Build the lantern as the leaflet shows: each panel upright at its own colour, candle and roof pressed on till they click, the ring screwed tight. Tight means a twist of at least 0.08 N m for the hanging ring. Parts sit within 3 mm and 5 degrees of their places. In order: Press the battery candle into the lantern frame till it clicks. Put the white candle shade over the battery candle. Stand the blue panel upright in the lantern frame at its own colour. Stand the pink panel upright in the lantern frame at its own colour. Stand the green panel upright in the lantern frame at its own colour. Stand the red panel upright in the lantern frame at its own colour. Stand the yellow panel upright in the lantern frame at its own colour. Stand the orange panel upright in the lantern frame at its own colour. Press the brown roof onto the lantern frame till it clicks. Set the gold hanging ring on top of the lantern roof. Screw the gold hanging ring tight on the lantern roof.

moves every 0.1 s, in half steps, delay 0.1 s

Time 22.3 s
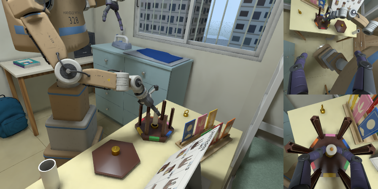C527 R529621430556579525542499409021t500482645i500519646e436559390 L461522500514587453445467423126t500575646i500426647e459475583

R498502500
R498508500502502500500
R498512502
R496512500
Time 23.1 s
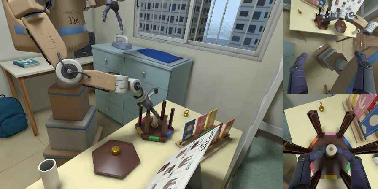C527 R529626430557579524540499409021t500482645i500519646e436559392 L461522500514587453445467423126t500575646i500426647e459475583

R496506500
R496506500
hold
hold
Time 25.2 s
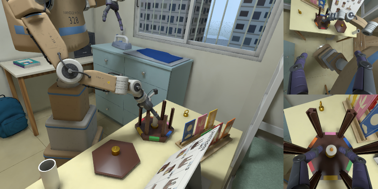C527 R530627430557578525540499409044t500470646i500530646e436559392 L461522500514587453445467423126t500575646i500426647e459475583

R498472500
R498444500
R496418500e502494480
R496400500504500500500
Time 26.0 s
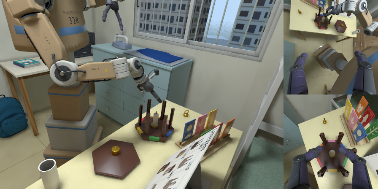C527 R528598430559575530538507408044t500470646i500530646e434559388 L461522500514587452445467423126t500575646i500426647e459475583

R468418470532516492500e476510486
R460430452530520492500
R453442434528524492500
R445460421522526492500
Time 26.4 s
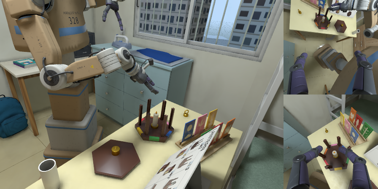C527 R521582423567564537527525407044t500470646i500530646e428562386 L461522500513587452445467423126t500575646i500426647e459475583

R441482415516526494500
R437500413510526494500
R433512415506524496500
R429520417502524496500
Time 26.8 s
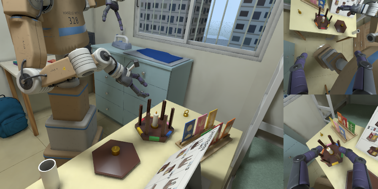C527 R509579405576558530511534406044t500470646i500530646e411565380 L461522500513587452445467423126t500575646i500426647e459475583

R429526423500522498500
R427532427498522498500
R427534429496520500500
R425536431494520500500
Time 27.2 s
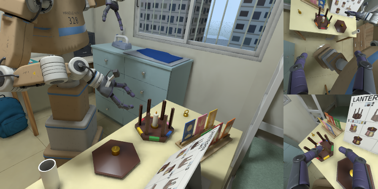C527 R495586388581557517497534406044t500470646i500530646e389566381 L461522500514587453445467423126t500575646i500426647e459475583

R425538435492518500500
R423538439492518502500
R419540439492518504500
R417540441490518504500
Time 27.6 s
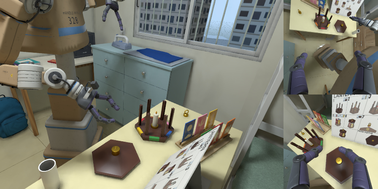C527 R479594374581558504484529406044t500470646i500530646e372563387 L461522500514587453445467423126t500575646i500426647e459475583

R417538443490516504500
R415538445488514504500
R415536449488514504500
R411536451488514506500
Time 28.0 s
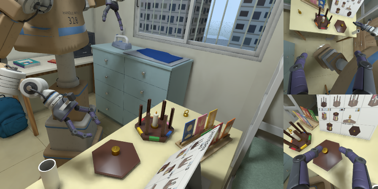C527 R462602362579560491474521406044t500470646i500530646e359558395 L461522500514587453445467423126t500575646i500426647e459475583

R412534453486514506500
R409534451486514508500
R408530455486512508500
R410526459486512508500
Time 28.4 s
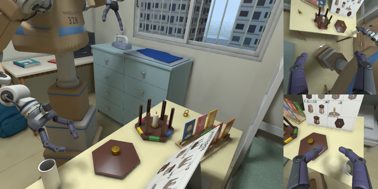C527 R441611350574563477463509408044t500470646i500530646e350551403 L461522500514587453445467423126t500575646i500426647e459475583

R416524463488512508500
R430520469490510508500
R452512480492506506500
R474506488
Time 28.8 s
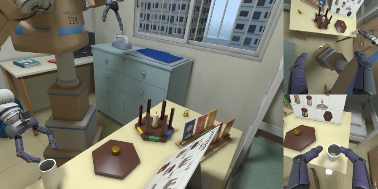C527 R427615344570564468457501410044t500470646i500530646e347548406 L461522500514587453445467423126t500575646i500426647e459475583

hold
hold
hold
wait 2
R500498502
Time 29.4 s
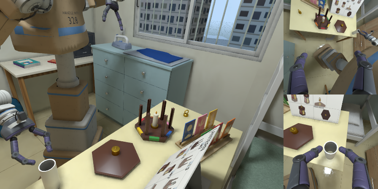C527 R425616343569564466456500410044t500470646i500530646e347548406 L461522500514587453445467423126t500575646i500426647e459475583

hold
hold
hold
R506510496t500488500i500512500
R514522492t500484500i500516500
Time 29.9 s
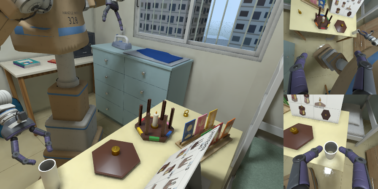C527 R426616343569564466456500410044t500470646i500530646e347548407 L461522500514587453445467423126t500575646i500426647e459475583

R518530490
R514534490
R510532494
R506526498
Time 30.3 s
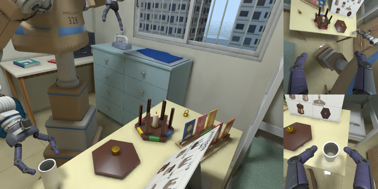C527 R429622341569564467457500410074t500454646i500545646e351552404 L461522500514587453445467423126t500575646i500426647e459475583

R502516498
R500510498
hold
hold
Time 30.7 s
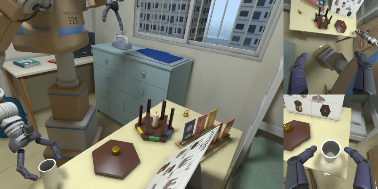C527 R430626340569564467457500410075t500454646i500545646e353554403 L461522500514587453445467423126t500575646i500426647e459475583

hold
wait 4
Rt500505500i500495500
hold
Rt500505500i500495500
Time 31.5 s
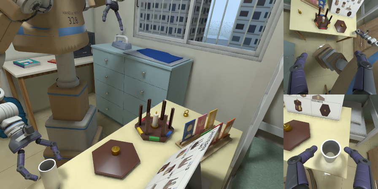C527 R430627340569564467456500410071t500456646i500543646e353554403 L461522500514587453445467423126t500575646i500426647e459475583

Rt500505500i500495500
Rt500505500i500495500
Rt500505500i500495500
Rt500505500i500495500
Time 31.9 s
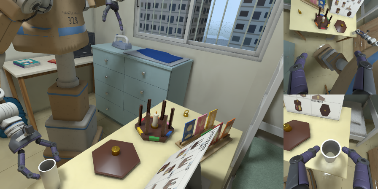C527 R430627340569564467456500410059t500462646i500538646e353554403 L461522500514587453445467423126t500575646i500426647e459475583

Rt500505500i500495500
Rt500505500i500495500
Rt500505500i500495500
Rt500499500i500499500
Rt500509498i500485497
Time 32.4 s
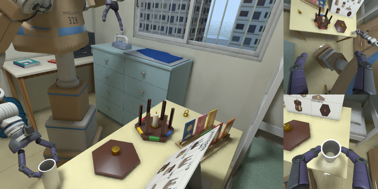C527 R430627340569564467456500410049t500467646i500533647e353554403 L461522500514587453445467423126t500575646i500426647e459475583

R496498500t500520494i500471491
Rt500529490i500461484
R498490500
R498476502t500528490i500460483
R498452502
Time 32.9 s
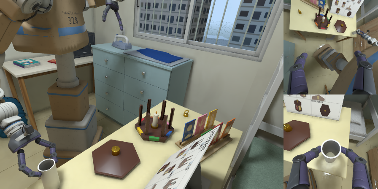C527 R430626340569564467456500410044t500470646i500531646e353554403 L461522500514587453445467423126t500575646i500426647e459475583

R498428502
R500414504
R504410506500498498500
R518414516500494498500
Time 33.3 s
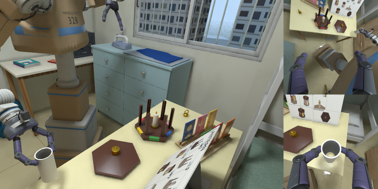C527 R430611341569564467456500410044t500470646i500531646e348549404 L461522500514587453445467423126t500575646i500426647e459475583

R534426530500490498500
R552436545500486500500
R563446557500482500500
R573450565500480498500
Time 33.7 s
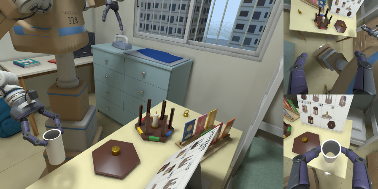C527 R440595350571564473465500406044t500470646i500531646e345546401 L461522500514587453445467423126t500575646i500426647e459475583

R575452569500480498500
R575456569500478500500
R575458569500478500500
R577462569500478498500
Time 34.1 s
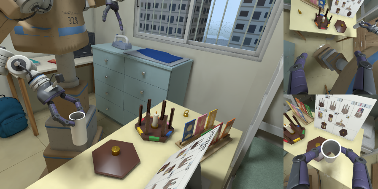C527 R454588362574564482477499403044t500470646i500531646e348549395 L461522500514587453445467423126t500575646i500426647e459475583

R579464571500478498500e567532433
R579468571500478500500e579526415
R577470571502478500500e591516405
R579476571502478500500e607512407
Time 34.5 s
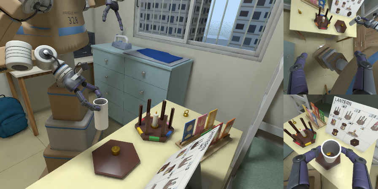C527 R471581377577564493492499400044t500470646i500531646e361555382 L461522500514587453445467423126t500575646i500426647e459475583

R579480571500478500500
R579486571500478500500
R577490571500478500500
R579496573502478500500
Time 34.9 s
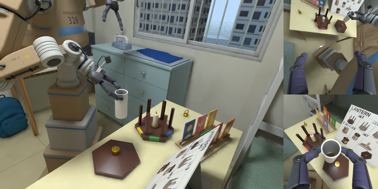C527 R488578392577564505507499400044t500470646i500531646e385558366 L461522500514587453445467423126t500575646i500426647e459475583

R579500573502478500500
R579502575502476500500
R579504575500476500500
R579510575502478500500
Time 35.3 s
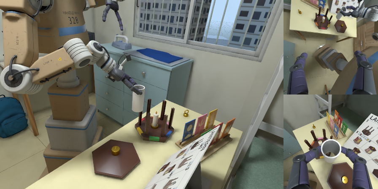C527 R505578407575564516522499403044t500470646i500531646e408560369 L461522500514587453445467423126t500575646i500426647e459475583

R581514577502478500500
R577514573502478498500
R573512567502478498500
R557510553502484498500
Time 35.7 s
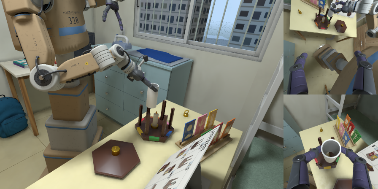C527 R522582422571565528537499407044t500470646i500531646e423561379 L461522500514587453445467423126t500575646i500426647e459475583

R538506536500490498500
R518502522500494498500
hold
R498498504502498500500
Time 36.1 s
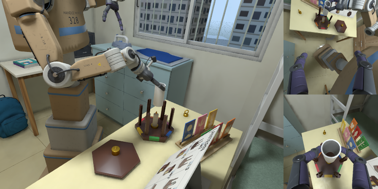C527 R529584429570564532543498410044t500470646i500531646e431559383 L461522500514587453445467423126t500575646i500426647e459475583

hold
hold
R498496500
R498502500
R498514500
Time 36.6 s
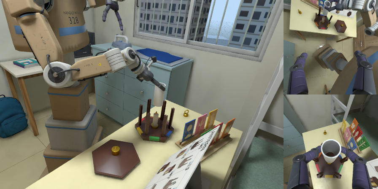C527 R529584430569564533544499410044t500470646i500531646e432559384 L461522500514587453445467423126t500575646i500426647e459475583

R496534500500502500500
R496554500
R496572502
R496584500
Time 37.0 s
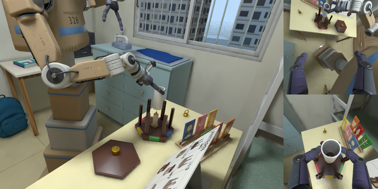C527 R529591430569564533543499410044t500470646i500531646e429561384 L461522500514587453445467423126t500575646i500426647e459475583

R496582498
R496580498e496504510
R498564500e502502508
R498540498
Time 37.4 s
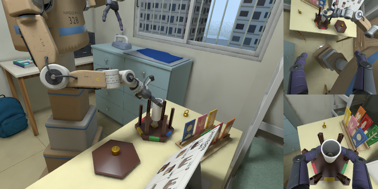C527 R529608430569564533543500410044t500470646i500531646e426563386 L461522500514587453445467423126t500575646i500426647e459475583

R498522500
hold
hold
hold
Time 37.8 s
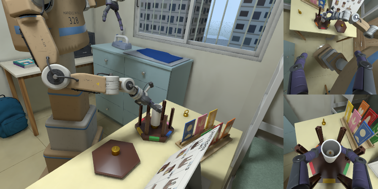C527 R529615429569564533543499410044t500470646i500531646e426563387 L461522500514587453445467423126t500575646i500426647e459475583

hold
R496500500
R496504500
R496510500502502500500
R498512500
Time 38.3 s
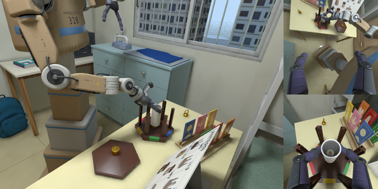C527 R529615430569564533543499410044t500470646i500531646e426563387 L461522500514587453445467423126t500575646i500426647e459475583

R496514500
R498512502
R498512500
R498508500
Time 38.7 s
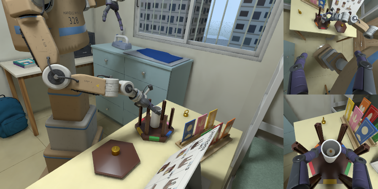C527 R529619430570564532542500409044t500470646i500531646e426563388 L461522500514587453445467423126t500575646i500426647e459475583

R498506498
hold
R498498500
hold
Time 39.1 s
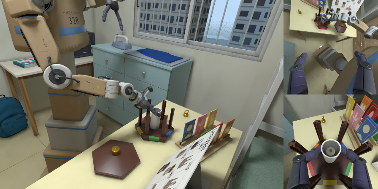C527 R529621430570564532542500409044t500470646i500531646e427563389 L461522500514587453445467423126t500575646i500426647e459475583

hold
Rt500514496i500478494
Rt500499500i500499500
Rt500498500i500502500
Rt500496500i500504500
Rt500490500i500510500
Rt500489500i500510500
Rt500493500i500507500
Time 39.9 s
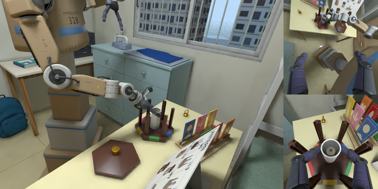C527 R529621430570564532542500409055t500464646i500535646e427563389 L461522500514587453445467423126t500575646i500426647e459475583

hold
R498488500
R498472500
R496448498
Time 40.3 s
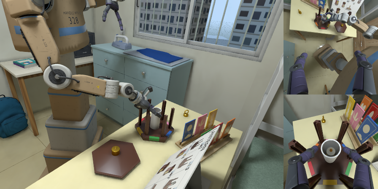C527 R529620430570564532542500409068t500457646i500542646e427563389 L461522500514587453445467423126t500575646i500426647e459475583

R494420496
R482416482504504498500
R462428456510508498500e460498456
R445448433512512496500e441498443
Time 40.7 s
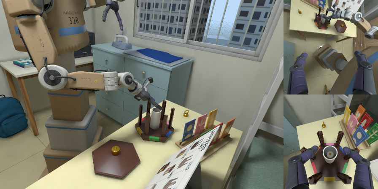C527 R527606428570563532541501409068t500457646i500542646e423563385 L461522500514587452445467423126t500575646i500426647e459475583

R435462421512512496500
R433474419510512494500
R431484415506512494500
R433496417502512494500
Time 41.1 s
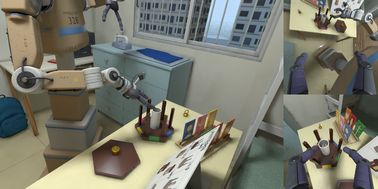C527 R515598413575559530533507406068t500457646i500542646e409563373 L461522500514587452445467423126t500575646i500426647e459475583

R431506415500512494500
R431514415498512494500
R431522419494510494500
R429530419492508492500
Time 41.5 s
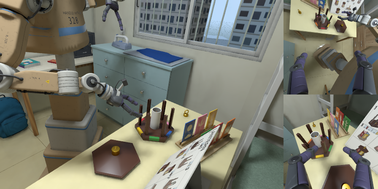C527 R502599395579556524525506403068t500457646i500542646e391558365 L461522500514587452445467423126t500575646i500426647e459475583

R431534423490506492500
R437532431490506494500
R449524445492504496500
R466514466494504496500
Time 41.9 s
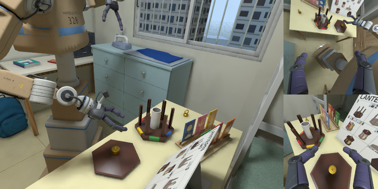C527 R488606379583553517521499402068t500457646i500542646e376553363 L461522500514587453445467423126t500575646i500426647e459475583

R484506486
hold
R498498502
hold
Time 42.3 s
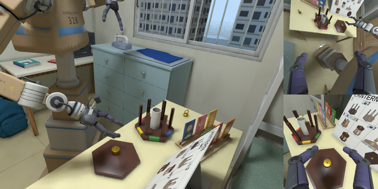C527 R484608374584552515519496402068t500457646i500542646e372551364 L461522500514587453445467423126t500575646i500426647e459475583

B502499503
B508496510
B518492520
B527488531
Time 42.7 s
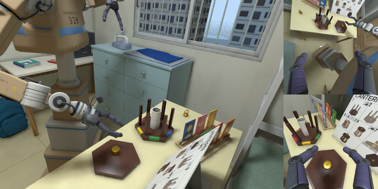C527 R487608375584552516521496402068t500457646i500542646e375551363 L462522500515587453446467422126t500575646i500426647e459475583

B534485540
B540483547
B545482552
B548480555
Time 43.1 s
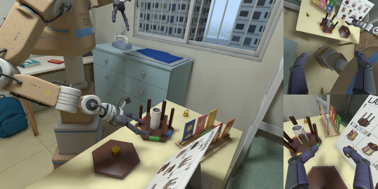C527 R514608381581552526533496406068t500457646i500542646e401551356 L474522501520587455456467416126t500575646i500426647e460475584

B548480555
B546481553
B542483549
B534485540
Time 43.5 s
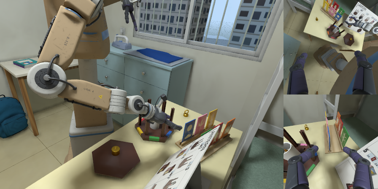C527 R548608393576553538547497412068t500457646i500542646e439551351 L489522506527587459470467411126t500575646i500426647e462475585

B527488531
B518492521
B509496510
hold
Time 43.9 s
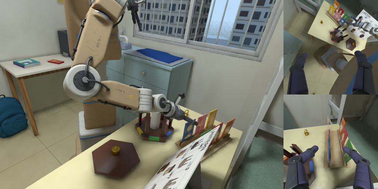C527 R563608401573553544554497416068t500457646i500542646e462551350 L496522509530587461477467408126t500575646i500426647e463475586

hold
hold
hold
R510508508t500505500i500495500
